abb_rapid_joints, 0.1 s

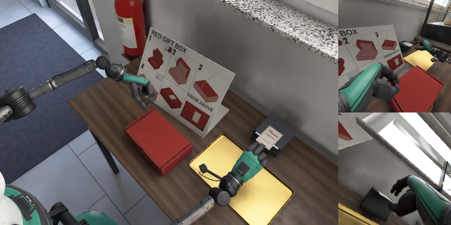R joints 30 7 15 68 -58 11 59, 718 -371 91, 88 -11 -46, 46 -6 89, 23, tips 15 28 125, 24 66 125, 6 66 125, -10 40 66, -21 39 60. L joints 68 32 -53 70 96 -63 6, 596 55 146, -31 -54 -78, -87 50 0, 2, tips 15 -39 123, 23 -56 125, 6 -56 125, -10 -40 66, -21 -39 59. Torso joints 285. Base. Camera 219 -409 925, 42 39 -82, 64 -77 -3
T_ROB_R: MoveAbsJ [29.6,6.6,15.3,68.3,-58.1,10.7,58.7], vmax, fine, tool0;
T_ROB_R: g_MoveTo 23.0;
T_ROB_R: Set_thumb [14.5,27.9,124.5];
T_ROB_R: Set_index [24.0,65.9,125.3];
T_ROB_R: Set_middle [6.3,66.0,125.4];
T_ROB_R: Set_ring [-9.9,40.2,66.1];
T_ROB_R: Set_little [-21.4,39.2,59.7];
T_ROB_L: MoveAbsJ [67.5,31.7,-53.4,70.2,96.5,-62.7,5.9], vmax, fine, tool0;
T_ROB_L: g_MoveTo 2.1;
T_ROB_L: Set_thumb [15.4,-39.2,123.2];
T_ROB_L: Set_index [23.4,-56.3,124.8];
T_ROB_L: Set_middle [6.4,-56.3,124.6];
T_ROB_L: Set_ring [-9.9,-40.2,65.5];
T_ROB_L: Set_little [-21.3,-39.0,59.2];
Set_torso [285.4];
Set_base [0.0,0.0,0.0];

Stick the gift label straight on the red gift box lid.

T_ROB_R: MoveAbsJ [29.7,6.6,15.3,68.3,-58.0,10.5,58.7], vmax, fine, tool0;
T_ROB_R: g_MoveTo 23.1;
T_ROB_R: Set_thumb [14.6,27.8,124.6];
T_ROB_R: Set_index [23.9,65.1,125.3];
T_ROB_R: Set_middle [6.3,66.1,125.3];
T_ROB_R: Set_ring [-10.0,40.3,66.4];
T_ROB_R: Set_little [-21.2,39.1,59.1];
T_ROB_L: MoveAbsJ [67.6,31.6,-53.5,70.2,96.2,-62.6,6.1], vmax, fine, tool0;
T_ROB_L: g_MoveTo 0.0;
T_ROB_L: Set_thumb [16.4,-49.2,119.2];
T_ROB_L: Set_index [22.4,-50.3,122.9];
T_ROB_L: Set_middle [5.4,-51.3,121.6];
T_ROB_L: Set_ring [-9.9,-40.2,63.5];
T_ROB_L: Set_little [-21.3,-39.0,57.3];
Set_base [0.1,0.0,0.0];
